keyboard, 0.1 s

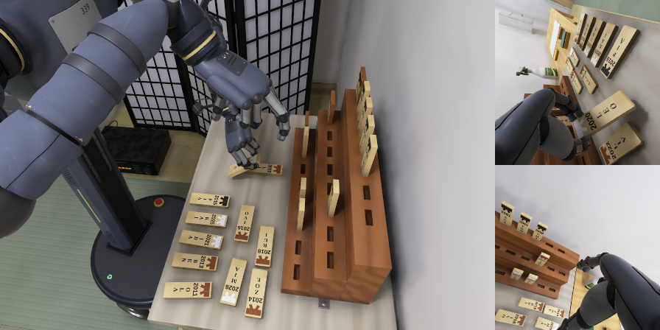R -17 380 421, 0 100 0, 93 0 -36, 96, tips 15 -12 123, 24 105 124, 6 106 125, -10 40 67, -21 39 59. L -18 696 622, 55 83 -10, 16 1 99, 30, tips 15 -24 124, 23 -69 125, 6 -69 125, -10 -41 57, -22 -41 52. Base. Camera 1585, -4 76 65, 100 5 0

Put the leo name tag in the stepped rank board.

L> d11 r6 w1 l4 x15
